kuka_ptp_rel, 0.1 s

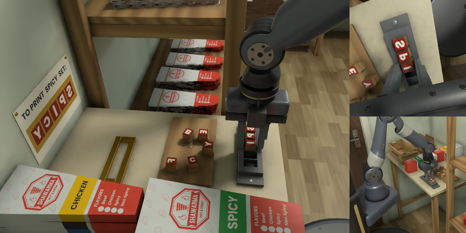R joints 37 27 106 0 47 78, 350 -218 39, 0 0 -100, -91 41 0, 29. Torso joints 423. Base. Camera 596 189 500, -16 -75 -64, -96 26 -6

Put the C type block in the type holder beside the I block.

PTP_REL {A1 -0.25, A2 -0.66, A3 -0.71, A4 -0.02, A5 1.39, A6 -1.74}
GRIP(32.1)
